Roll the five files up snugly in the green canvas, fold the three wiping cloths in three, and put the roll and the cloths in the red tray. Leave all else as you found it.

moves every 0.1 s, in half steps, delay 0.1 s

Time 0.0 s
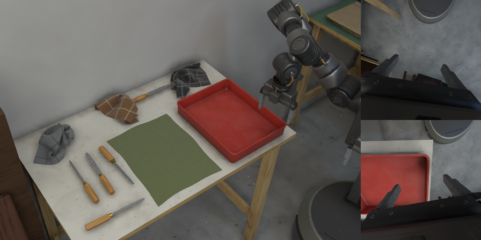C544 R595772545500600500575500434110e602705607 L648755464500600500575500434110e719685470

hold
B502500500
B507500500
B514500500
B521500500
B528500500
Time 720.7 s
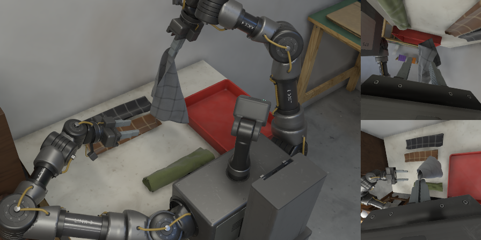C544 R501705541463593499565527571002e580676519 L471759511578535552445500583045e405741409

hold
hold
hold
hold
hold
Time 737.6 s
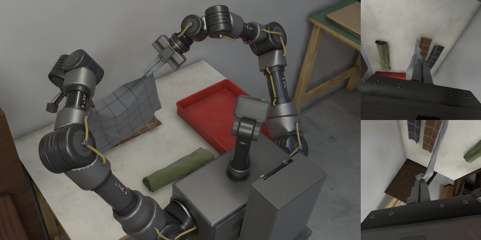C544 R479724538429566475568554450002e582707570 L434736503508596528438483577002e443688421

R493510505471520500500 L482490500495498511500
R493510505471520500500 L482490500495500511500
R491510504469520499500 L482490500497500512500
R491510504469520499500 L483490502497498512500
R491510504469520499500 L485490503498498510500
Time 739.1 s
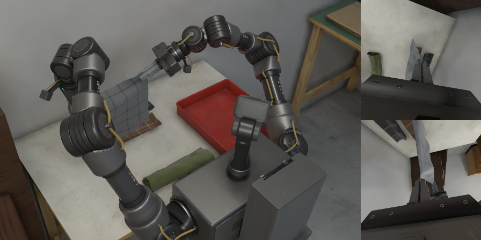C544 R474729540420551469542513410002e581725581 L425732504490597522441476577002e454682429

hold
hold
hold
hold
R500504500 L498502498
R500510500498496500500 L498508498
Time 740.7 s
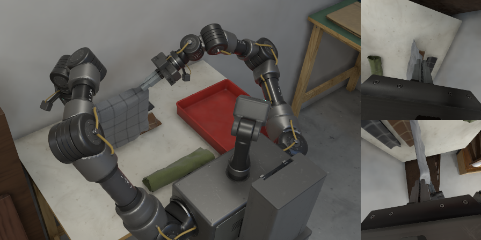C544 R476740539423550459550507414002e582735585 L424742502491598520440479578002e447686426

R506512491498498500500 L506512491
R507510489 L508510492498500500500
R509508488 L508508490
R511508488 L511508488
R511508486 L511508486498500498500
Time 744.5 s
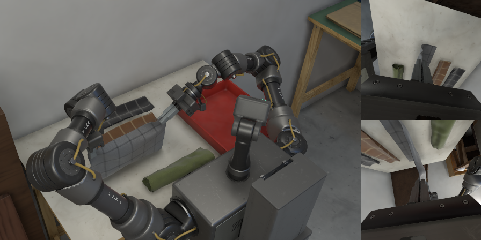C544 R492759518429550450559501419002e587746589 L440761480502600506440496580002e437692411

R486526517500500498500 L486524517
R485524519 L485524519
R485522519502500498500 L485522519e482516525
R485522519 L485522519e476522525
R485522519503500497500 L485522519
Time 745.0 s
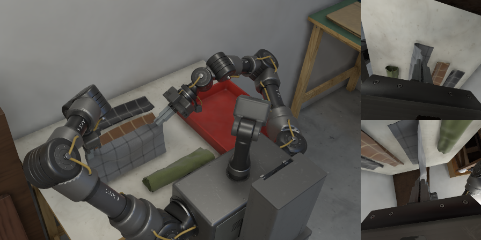C544 R488765522430551450559501419002e586751590 L437767485502600506440496580002e433695416

R485522519 L485522519
R487522520501500496500 L487522520
R487524520 L487522520
R485524519502502498500 L485524519
R485524519502502498500 L485524519502500500500
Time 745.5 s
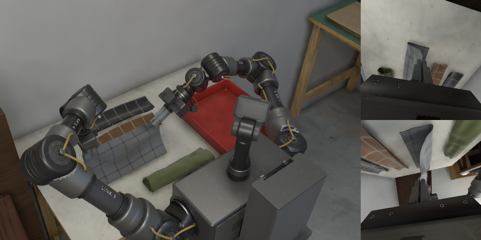C544 R485771527431553451559501419002e584754590 L433773490502600506440496580002e429699422

R485522519502502498500 L485524519503500503500
R485524519502502498500 L486522517
R488524518504504499500 L486522517503498503500
R488524518504504499500 L485524519505498503500
R488520518504504499500 L488522518505500503500
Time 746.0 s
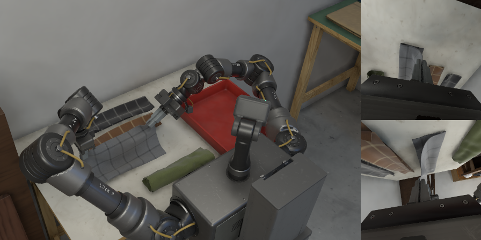C544 R481777532431555453557502418002e583757590 L430778494501600508440494580002e427702426

R488520516 L488520516503500503500
R491516512502502498500 L492514510503500503500
R494512509 L494510509
L497504503
hold
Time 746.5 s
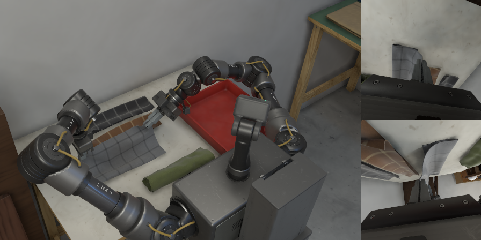C544 R478782536430557456555504417002e581759590 L427783498498599512440490579002e424705428

R500500500
hold
L500500500
hold
L500500502
R497500503 L497500503 B498500500
R494500509 L494500507 B495500500
R492498510 L492500510 B493500500
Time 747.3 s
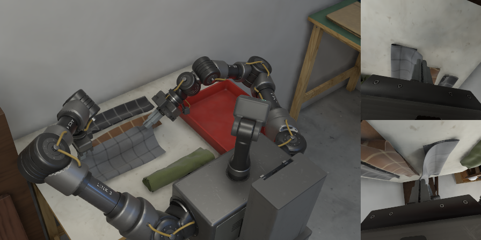C544 R478782536430557456555504417002e581759590 L427784499498599512440489579002e425705428

R489498514 L489498514 B491500500
R486500517e498492500 L486500517 B489500500
R485500521 L485500521 B487500500
R483498523 L483498523 B486500500
R482498525 L482498525 B485500501
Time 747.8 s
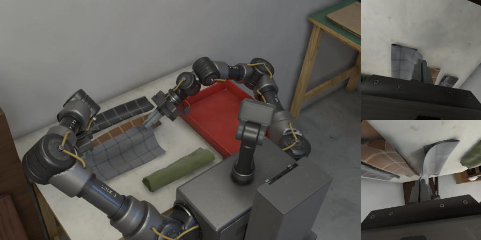C544 R478782536430557456555504417002e584758586 L427784499498599511440490579002e428706428

R480500526 L480500526e507498524 B484500501
R480500526 L480500526e509496525 B484500500
R480500524 L480498524 B484500500
R482500525 L482500525 B485500500
R483500523 L483502523 B486500500
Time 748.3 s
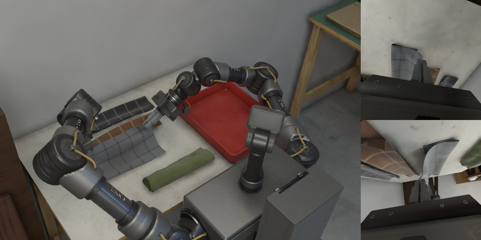C544 R478782536430557456555504417002e586758579 L427784498498599512440490579002e435705428

R483500521 L483502521 B487500500
R486500517 L486500517 B489500500
R489498514 L489498514 B491500500
R491498512 L492500510 B493500500
R494500509 L494500507 B495500500
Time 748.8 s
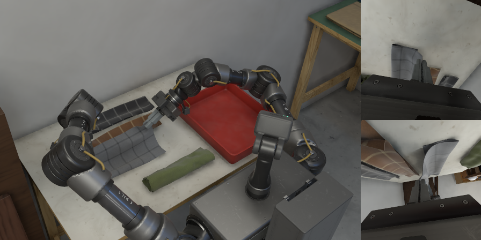C544 R478782536430557456555504417002e587757573 L427784498498599512440490579002e439707428

L497500503
hold
hold
hold
hold
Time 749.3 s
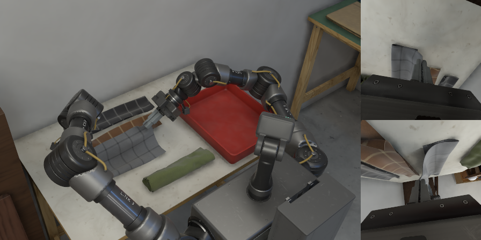C544 R478782536430557456555504417002e587757572 L427784498498599512440490579002e440707428

R502500498504498501500 L500500498503500503500
R503502495509498504500 L502500498509500506500e484508478
R506504491515498505500 L503502495514498509500e473516463
R509504488519496508500 L504502491518498512500
R509504486523496509500 L506504491519498515500
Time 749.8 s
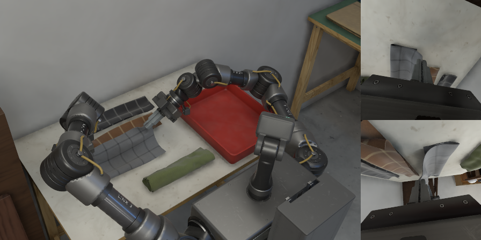C544 R479783535429558459556510418002e588756572 L427784498494598517440483578002e438708424

R511508486523496507500 L508504490521498517500
R514508485523498507500 L511506488521498517500
R512508482523498507500 L511508486521500515500
R513508480523498507500 L509508486521500515500
R514510483521500505500 L512510484521498515500
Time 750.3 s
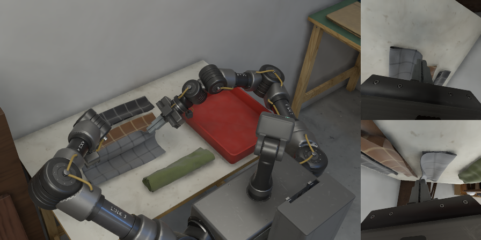C544 R481784531426560469557530423002e590755572 L429785495480592534443461573002e433711412

R517512481520502504500 L514512483521498515500
R517514481520504504500 L515514481521500515500
R515514481518504504500 L515516481517500514500
R512510482516504504500 L512514482514498511500
R509508488510502502500 L511512486510498508500
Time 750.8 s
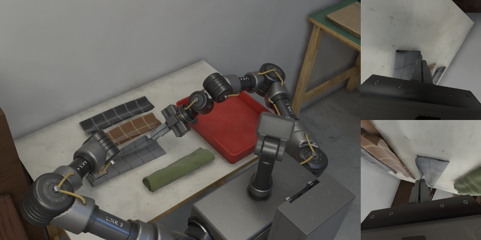C544 R485787527423561481554545429002e590753572 L432789491469581549449442563002e430714404

R506506491508502502500 L508508490509500506500
hold
hold
L500500500
R502500500
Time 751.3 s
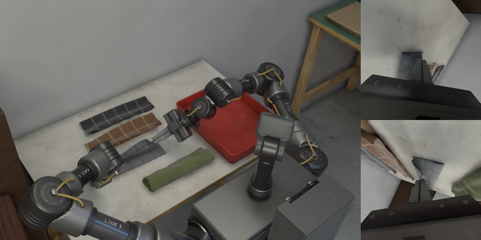C544 R486789524422561486552550431002e589752572 L434790488465576554451436559002e429715402

hold
hold
hold
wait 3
R500502498500502498500 L503502497
R503504497501502496500 L503508495
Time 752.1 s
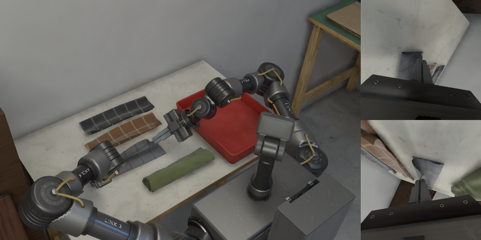C544 R487789524422561486552550431002e589752572 L434790488465577554451436559002e429715402

R506506493501502494500 L506512491
R506508493501504494500 L508516490
R508512492502504492500 L509516488
R508510492502504492500 L509516488
R506506493 L506510491
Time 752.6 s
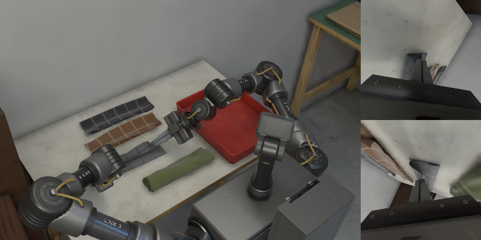C544 R487790523424564488552548430002e587750571 L435793487465576554451436559002e428716403

L503504497
hold
hold
R500500500
hold
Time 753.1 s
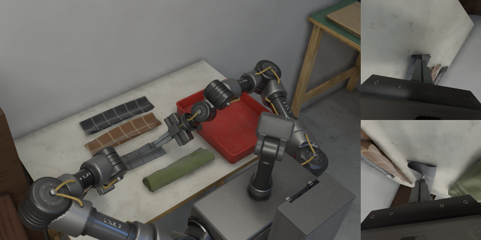C544 R488791522426566489553547430002e586749570 L436795485465577554451436559002e428717403

R500500498500500500514 L502500498500500500514
R503500497500500500510 L503500497500500500510
R505500495500500500516 L503500495500500500516
R506498493 L503498495
R503496495 L505496495
R503496495 L505496495
